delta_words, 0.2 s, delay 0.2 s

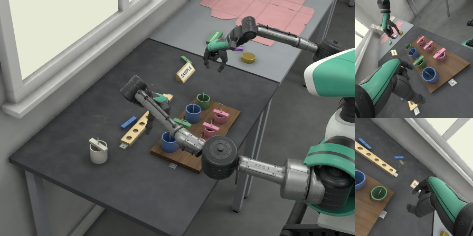R 207 1053 1550, 0 100 -1, -89 0 46, 19, tips 15 23 124, 15 70 125, 6 44 74, -10 40 66, -21 39 59. L 6 1064 1229, 2 100 1, -59 2 -81, 60, tips 15 5 125, 15 -98 126, 7 -44 74, -10 -40 66, -21 -39 60. Base. Camera 1191, 4 65 76, 100 -7 0

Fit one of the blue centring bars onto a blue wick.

R right 0 close 1t500500500i500500500m499500500r500500499l500500500 L right 0 tipaway 0 open 1t500500500m500500500r500500500l500500500 B516494500
